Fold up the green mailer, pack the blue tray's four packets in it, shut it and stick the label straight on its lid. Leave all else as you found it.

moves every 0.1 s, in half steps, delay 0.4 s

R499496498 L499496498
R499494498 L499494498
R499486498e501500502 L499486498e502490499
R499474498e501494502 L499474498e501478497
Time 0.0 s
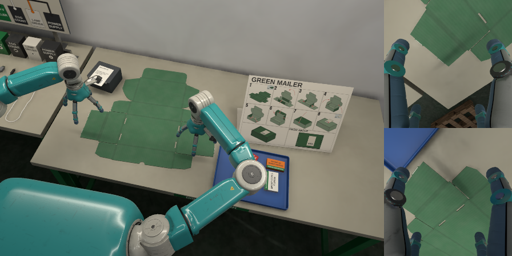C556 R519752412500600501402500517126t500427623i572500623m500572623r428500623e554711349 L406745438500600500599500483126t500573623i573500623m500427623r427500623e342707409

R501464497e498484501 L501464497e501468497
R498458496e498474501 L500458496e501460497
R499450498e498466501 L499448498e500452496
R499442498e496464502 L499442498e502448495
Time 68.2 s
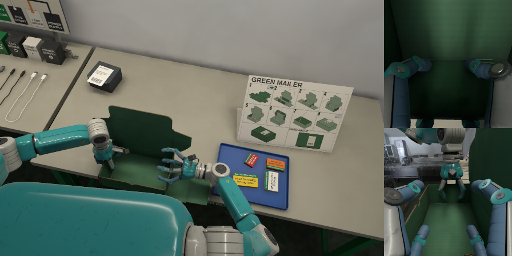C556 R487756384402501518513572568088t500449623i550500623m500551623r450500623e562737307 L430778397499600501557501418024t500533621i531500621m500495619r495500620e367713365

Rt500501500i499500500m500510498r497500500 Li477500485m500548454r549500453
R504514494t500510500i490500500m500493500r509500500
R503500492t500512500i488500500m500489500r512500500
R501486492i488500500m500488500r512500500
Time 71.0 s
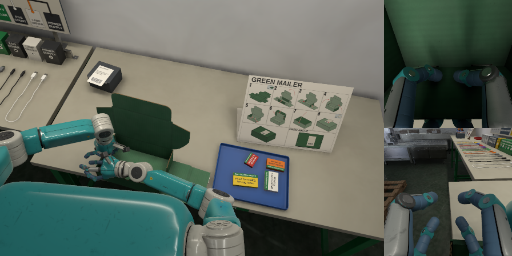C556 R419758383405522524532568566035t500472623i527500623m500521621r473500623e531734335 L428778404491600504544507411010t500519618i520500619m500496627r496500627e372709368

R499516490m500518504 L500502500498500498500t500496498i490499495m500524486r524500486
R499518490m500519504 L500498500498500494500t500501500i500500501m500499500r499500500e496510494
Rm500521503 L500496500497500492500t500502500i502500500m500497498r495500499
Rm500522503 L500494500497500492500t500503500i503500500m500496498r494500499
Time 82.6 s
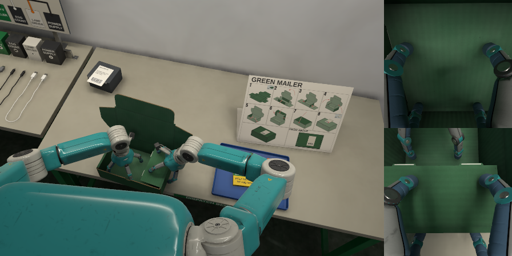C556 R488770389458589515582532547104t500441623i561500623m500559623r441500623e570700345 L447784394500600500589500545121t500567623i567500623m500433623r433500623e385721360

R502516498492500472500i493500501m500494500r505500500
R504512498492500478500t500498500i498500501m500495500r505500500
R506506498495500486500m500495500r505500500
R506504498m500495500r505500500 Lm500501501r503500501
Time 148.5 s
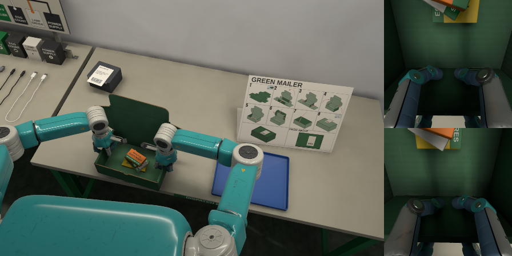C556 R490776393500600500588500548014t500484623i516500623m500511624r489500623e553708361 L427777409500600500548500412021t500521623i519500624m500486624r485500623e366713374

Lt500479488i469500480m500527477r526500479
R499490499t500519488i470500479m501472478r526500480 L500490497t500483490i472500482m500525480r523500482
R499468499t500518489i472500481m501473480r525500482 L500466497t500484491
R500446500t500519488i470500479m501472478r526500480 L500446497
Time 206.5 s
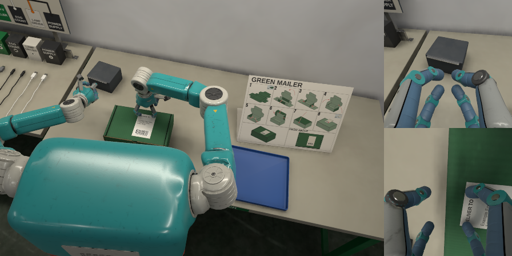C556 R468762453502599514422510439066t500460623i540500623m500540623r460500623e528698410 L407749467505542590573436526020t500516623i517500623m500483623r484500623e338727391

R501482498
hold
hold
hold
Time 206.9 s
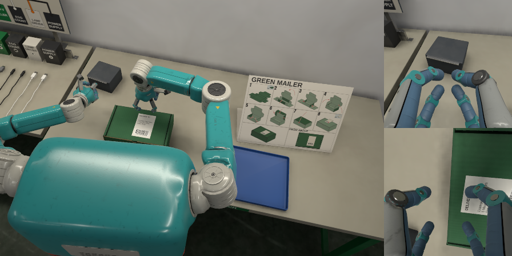C556 R468751453502599515422511439066t500460623i540500623m500540623r460500623e530693410 L407748467505542590573436525020t500516623i517500623m500483623r484500623e338727391

hold
L501496496
hold
L499496496
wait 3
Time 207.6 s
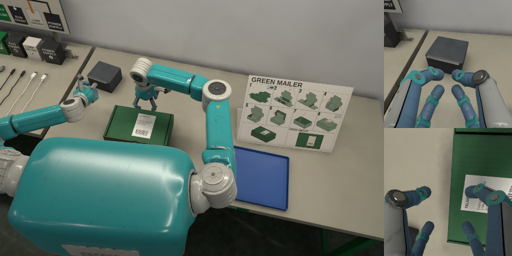C556 R468751453502599515422511439066t500460623i540500623m500540623r460500623e530692411 L407748467505542590573436526020t500516623i517500623m500483623r484500623e338727391

R524472494500498500500t500491500i509500500m500508500r491500500 L496488499t500508500i508500500m500493500r492500500
R553448489499494502500t500483500i517500500m500517500r483500500 L494478498t500517500i516500500m500484500r484500500
R577454483498486506500t500478500i524500500m500524500r476500500 L494472498t500524500i523500500m500477500r476500500
R593476475496476507500t500476500i526500500m500526500r475500500 L494474498t500527500i527500500m500472500r472500500
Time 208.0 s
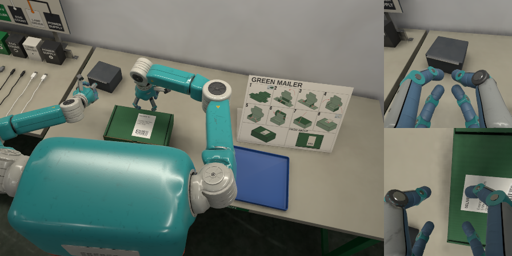C556 R468751453502599515422511439066t500460623i540500623m500540623r460500623e530692411 L407748466505542590573436525020t500516623i517500623m500483623r484500623e338727390

R598490472494470509500t500484500m500519499r481500499 L494474500t500527500i529500500m500471500r471500500
R598494474496470509500 L494476500t500527499i530500499m500471499r471500499
R596494473496470509500t500496500r496500500 L494484498t500523500i527500499m500473499r473500499
R598494472496470509500m500501500 L497492497
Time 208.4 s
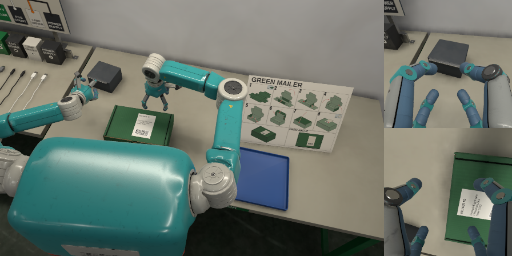C556 R480743451498599515426509433103t500442623i558500624m500558624r442500624e541688409 L406744467505542590573436525055t500535624i533500624m500467624r467500623e337725391

R596494473496470509500
R598496474496472509500 Lt500503499
R596496473496472509500 Lt500502499i501500500
R589496476496472507500
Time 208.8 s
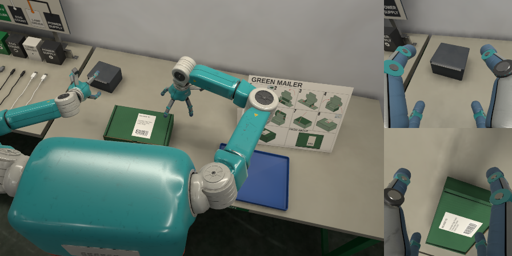C556 R504742444488599509445501416126t500428623i572500623m500573623r427500623e569689397 L404741467505542590573436525126t500569624i570500623m500430623r430500623e335722391

R556496484497482503500
hold
hold
R498498499 L500498500
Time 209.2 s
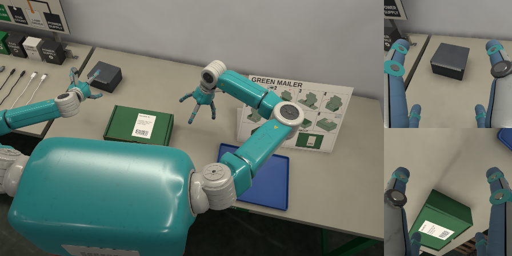C556 R522742439481598504462496408126t500427623i572500623m500573623r427500623e582689387 L404741467505542590573436525126t500572623i573500623m500427623r427500623e335722391

R501498498500500500500
hold
hold
hold
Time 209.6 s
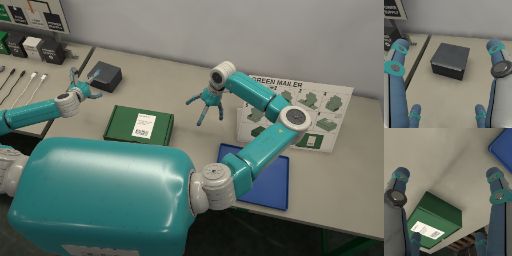C556 R526742438480598502467495406126t500427623i572500623m500573623r427500623e586688383 L404741467505542590573436525126t500573623i573500623m500427623r427500623e335723391

hold
hold
hold
hold
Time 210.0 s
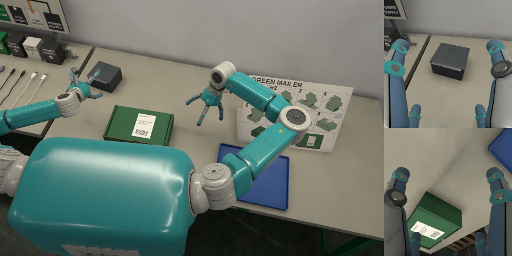C556 R526742438480598502467495406126t500427623i572500623m500573623r427500623e586688383 L404741467505542590573436525126t500573623i573500623m500427623r427500623e335723391

hold
hold
hold
hold
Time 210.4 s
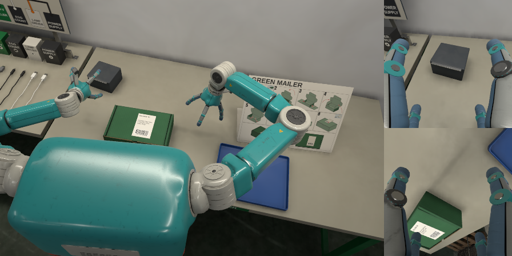C556 R526742438480598502467495406126t500427623i572500623m500573623r427500623e586688383 L404741467505542590573436525126t500573623i573500623m500427623r427500623e335723391

done
